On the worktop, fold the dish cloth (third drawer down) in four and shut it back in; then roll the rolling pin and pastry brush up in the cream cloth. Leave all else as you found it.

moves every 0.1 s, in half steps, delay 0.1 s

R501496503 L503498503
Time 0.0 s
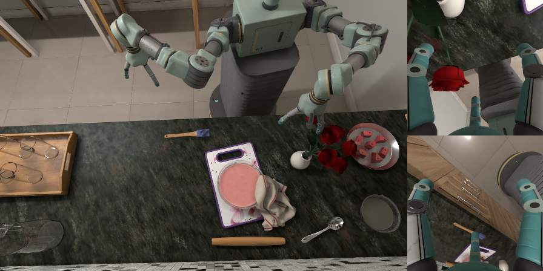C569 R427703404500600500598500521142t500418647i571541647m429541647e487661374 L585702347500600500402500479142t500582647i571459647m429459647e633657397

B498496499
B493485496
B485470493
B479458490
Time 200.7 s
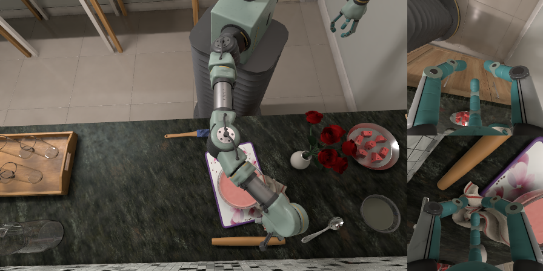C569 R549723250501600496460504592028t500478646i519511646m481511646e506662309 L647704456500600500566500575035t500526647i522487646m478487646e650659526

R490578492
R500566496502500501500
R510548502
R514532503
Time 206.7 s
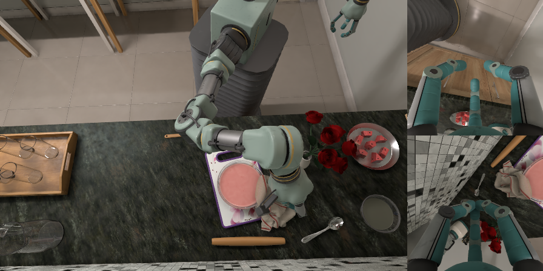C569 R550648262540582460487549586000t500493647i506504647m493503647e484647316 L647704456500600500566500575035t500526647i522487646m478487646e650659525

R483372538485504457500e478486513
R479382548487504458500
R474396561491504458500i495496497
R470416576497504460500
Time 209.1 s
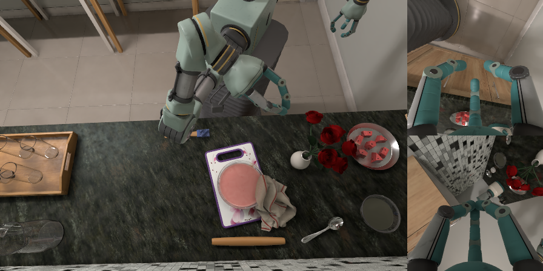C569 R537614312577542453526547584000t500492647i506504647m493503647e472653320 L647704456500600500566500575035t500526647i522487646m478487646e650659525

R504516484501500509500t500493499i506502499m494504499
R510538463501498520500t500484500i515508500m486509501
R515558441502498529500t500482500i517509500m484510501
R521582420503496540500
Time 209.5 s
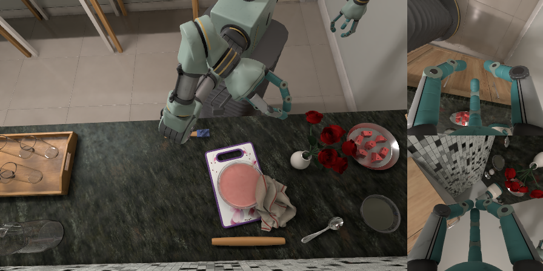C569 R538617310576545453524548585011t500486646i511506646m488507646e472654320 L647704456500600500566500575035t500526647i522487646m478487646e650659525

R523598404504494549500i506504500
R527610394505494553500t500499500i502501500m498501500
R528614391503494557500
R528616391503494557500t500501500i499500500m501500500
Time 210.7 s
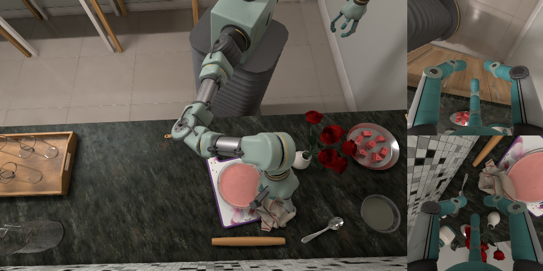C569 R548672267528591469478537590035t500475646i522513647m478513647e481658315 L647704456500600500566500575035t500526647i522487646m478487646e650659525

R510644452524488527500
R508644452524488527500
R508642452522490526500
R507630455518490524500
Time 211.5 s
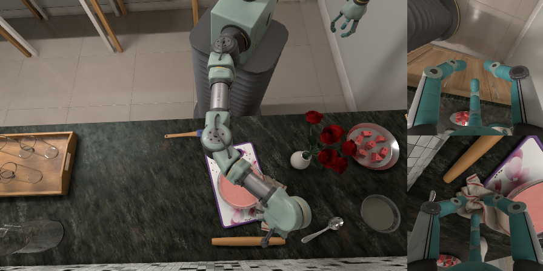C569 R550715252503600494461506592035t500475646i522513647m478513647e502663310 L647704456500600500566500575035t500526647i522487646m478487646e650659526

hold
hold
hold
R499496504
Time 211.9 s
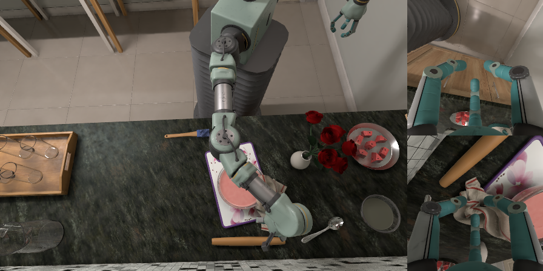C569 R550719251501600496460503592035t500475646i522513647m478513647e507664309 L647704456500600500566500575035t500526647i522487646m478487646e650659526

hold
Rm501499500
R499502502500502500500i499499500
R500512500500504500500
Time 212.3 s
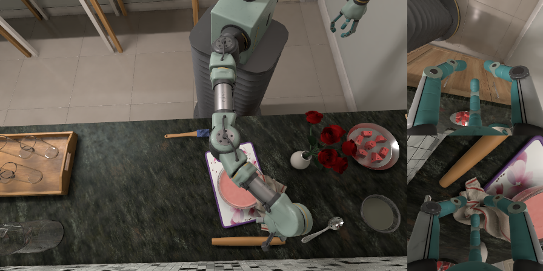C569 R550719251501600496460504592034t500475646i522513647m478513647e507664309 L647704456500600500566500575035t500526647i522487646m478487646e650659526

R503528499502510501500
R506546496504516501500
R507560494504520500500
R507572492504522500500m500501500
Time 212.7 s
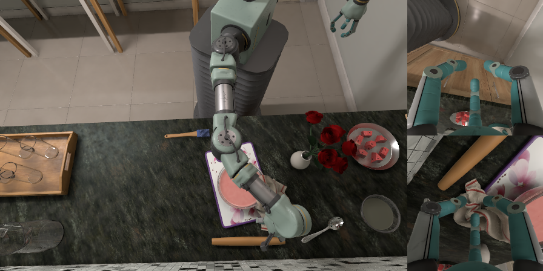C569 R551723250500600497464503593033t500475646i521512646m479512647e508666309 L647704456500600500566500575035t500526647i522487646m478487646e650659526

R505574493503520499500
R504570495502516501500
R503556499
R501544503
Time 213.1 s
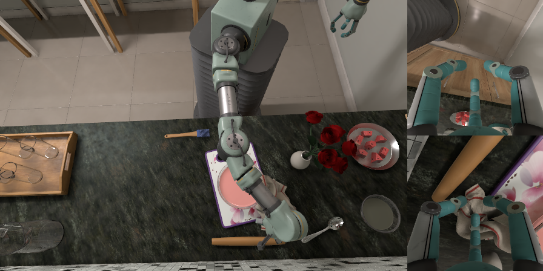C569 R552735249500600500475500597033t500475646i521512646m479513647e514671309 L647704456500600500566500575035t500526647i522487646m478487646e650659526

R499528504
R499518504m499500500
hold
Rm499500500
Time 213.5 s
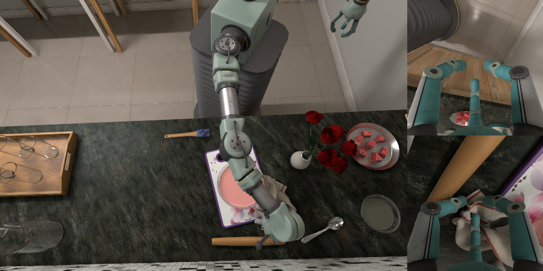C569 R552741248500600500477500597033t500475646i521512646m479512646e516675309 L647704456500600500566500575035t500526647i522487646m478487646e650659526

hold
hold
hold
R499500504
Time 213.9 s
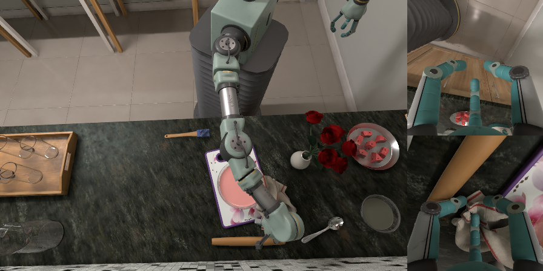C569 R552741248500600500477500597033t500475646i521512646m479512646e516675309 L647704456500600500566500575035t500526647i522487646m478487646e650659526

Rm498501501
hold
R499500504m498502501
R499502504
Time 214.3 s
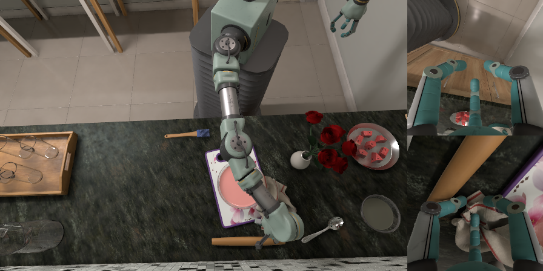C569 R552741248500600500477500597033t500475646i521512646m479511646e516675309 L647704456500600500566500575035t500526647i522487646m478487646e650659526

Rt500504500i497498500m502499501
Rt500505500i496498500m504499500
Rt500505500i496498500m504498500
Rt500505500i496498500m504498500
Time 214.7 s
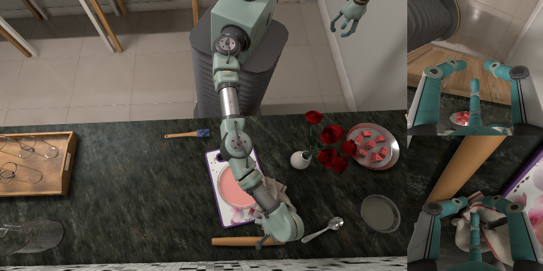C569 R552742248500600500477500597028t500478647i519511647m481511646e516675309 L647704456500600500566500575035t500526647i522487646m478487646e650659526

Rt500505500i496498500
Rt500505500i496498500m503499501
R495502502t500505500i496498500m504498501
Rt500505500i496497500m504498500
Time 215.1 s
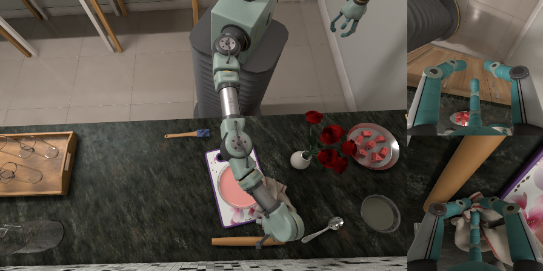C569 R553742248500600500477500597019t500484647i515509647m484509646e516675309 L647704457500600500566500575035t500526647i522487646m478487646e650659526

Rt500505500i495497500m505498500
R495502502t500505500i495497500m505498500
Rt500506500i495497500m501500500
Rt500506500i494497500
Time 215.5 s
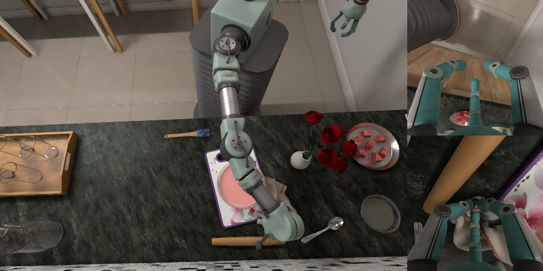C569 R553742249500600500476500597010t500489647i511506647m487507647e516675309 L647704457500600500566500575035t500526647i522487646m478487646e650659526

Rt500507499i494497499
Ri497498499
Rt500512493i485491491m514492493
Rt500521487i474484481m525486484
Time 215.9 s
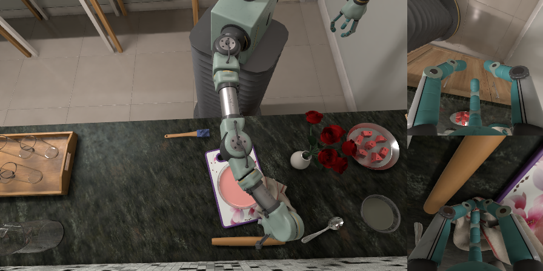C569 R552741248500600500477500597007t500492648i509506648m486508647e516675309 L647704457500600500566500575035t500526647i522487646m478487646e650659526

Rt500528480i467480470m532482475
Rt500527481m529483477
hold
Ri468480471
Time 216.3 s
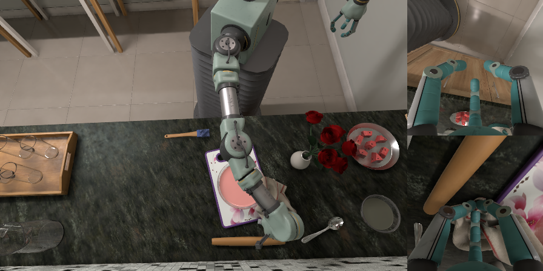C569 R552742248500600500477500597002t500493647i508506648m491506645e516675309 L647704456500600500566500575035t500526647i522487646m478487646e650659525

hold
hold
R499496504
R499488504
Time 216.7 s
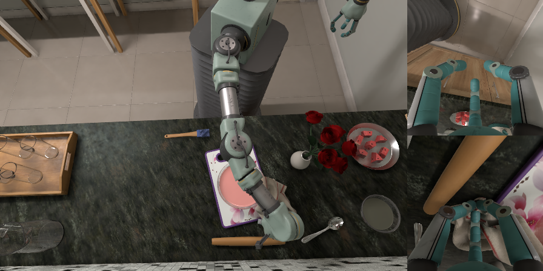C569 R552742248500600500476500597002t500493647i508506648m491506645e516675309 L647704457500600500566500575035t500526647i522487646m478487646e650659525

R500472506498500499500
R500456506
R501438509496502499500
R503426510496500499500
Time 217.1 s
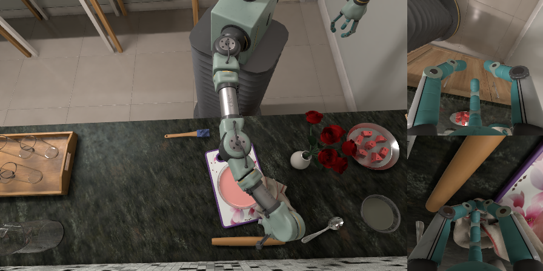C569 R552739248500600499477501597002t500493647i507506648m491506645e514674309 L647704456500600500566500575035t500526647i522487646m478487646e650659526

R504418510494500498500
R504418510
R505420509m527484478
R503430510496500499500
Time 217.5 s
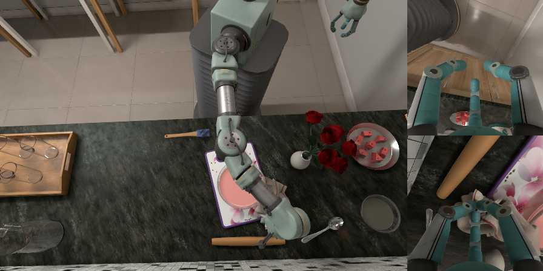C569 R553728249501600497477503597002t500494647i507506647m491506645e511668309 L647704456500600500566500575035t500526647i522487646m478487646e650659526

R502446507
R502458507
R502466505
hold
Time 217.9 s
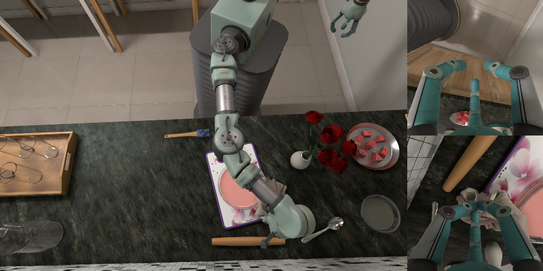C569 R553720250501600496477504597002t500494647i507506647m491506645e509665309 L647704456500600500566500575035t500526647i522487646m478487646e650659526

hold
hold
R500480506
hold
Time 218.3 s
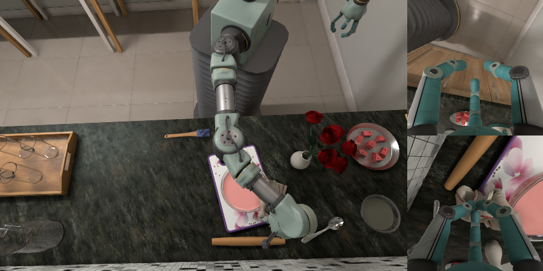C569 R553719250501600495477505597002t500494647i507506647m491506645e509664309 L647704456500600500566500575035t500526647i522487646m478487646e650659526

hold
hold
hold
hold
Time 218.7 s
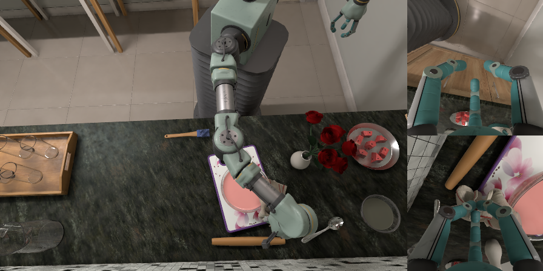C569 R553718250501600495477505597002t500494647i507506647m491506645e509664309 L647704456500600500566500575035t500526647i522487646m478487646e650659526

hold
hold
hold
hold
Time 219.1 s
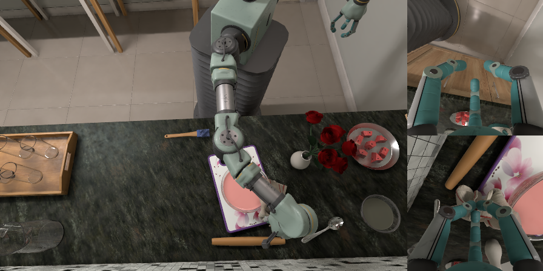C569 R553718250501600495477505597002t500494647i507506647m491506645e509664309 L647704456500600500566500575035t500526647i522487646m478487646e650659526

hold
hold
hold
hold
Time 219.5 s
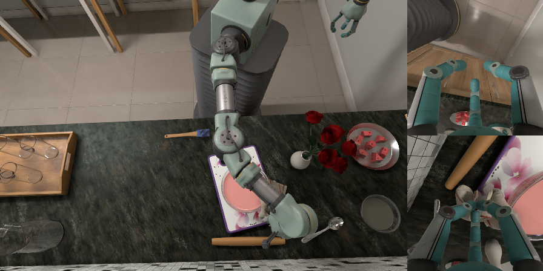C569 R554718250501600495477505597002t500494647i507506647m491506645e509664309 L647704456500600500566500575035t500526647i522487646m478487646e650659526

hold
hold
R500488506499500497500
hold
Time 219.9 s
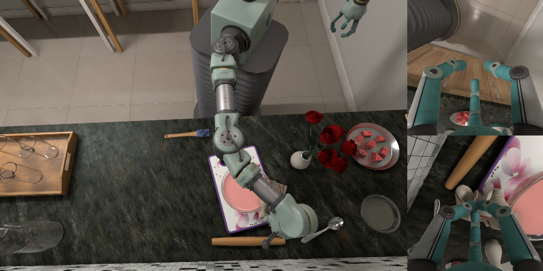C569 R554718250501600495477505597002t500494647i507506647m491506645e509664309 L647704456500600500566500575035t500526647i522487646m478487646e650659526

hold
hold
hold
hold
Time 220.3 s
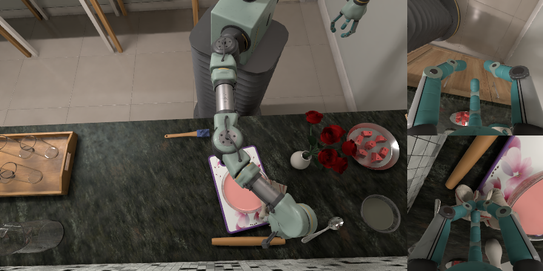C569 R554718250502600495477505597002t500494647i507506647m491506645e509664309 L647704456500600500566500575035t500526647i522487646m478487646e650659526

hold
hold
hold
hold
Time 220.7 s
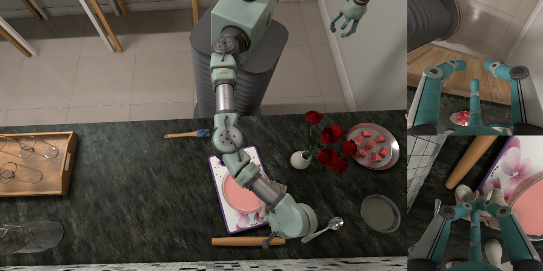C569 R554718250502600495477505597002t500494647i507506647m491506645e509664309 L647704456500600500566500575035t500526647i522487646m478487646e650659526

hold
hold
hold
hold
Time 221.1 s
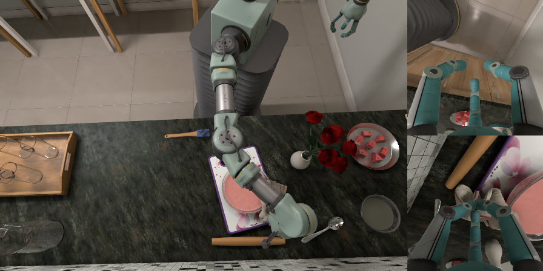C569 R554718250502600495477505597002t500494647i507506647m491506645e509664309 L647704456500600500566500575035t500526647i522487646m478487646e650659526

hold
hold
hold
hold
